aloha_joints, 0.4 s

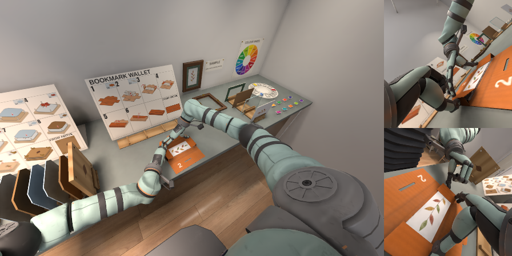R joints 49 46 -40 66 124 -92 -50, 517 -241 7, -5 -1 -100, -4 100 -1, 81, tips 13 -31 88, 18 113 87, 3 111 91. L joints 64 13 -91 83 -19 -61 124, 486 -162 34, 56 -41 -72, -57 43 -70, 2, tips 13 -14 104, 16 -27 66, 5 -30 61. Torso joints 251. Base. Camera 124 -46 579, 57 -41 -72, -53 -85 6
[1.114, 0.228, -1.582, 1.447, -0.339, -1.070, 2.159, 0.02, 0.013, -0.014, 0.104, 0.016, -0.027, 0.066, 0.005, -0.030, 0.061, 0.852, 0.795, -0.695, 1.154, 2.167, -1.608, -0.870, 1.00, 0.013, -0.031, 0.088, 0.018, 0.113, 0.087, 0.003, 0.111, 0.091, 0.251, 0.000, 0.000, 0.000]

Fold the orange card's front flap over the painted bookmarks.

[1.097, 0.253, -1.582, 1.515, -0.321, -1.118, 2.142, 0.02, 0.013, -0.015, 0.104, 0.016, -0.027, 0.067, 0.005, -0.029, 0.061, 0.847, 0.786, -0.695, 1.141, 2.162, -1.603, -0.883, 1.00, 0.013, -0.030, 0.090, 0.018, 0.105, 0.094, 0.003, 0.111, 0.091, 0.251, 0.000, 0.000, 0.000]
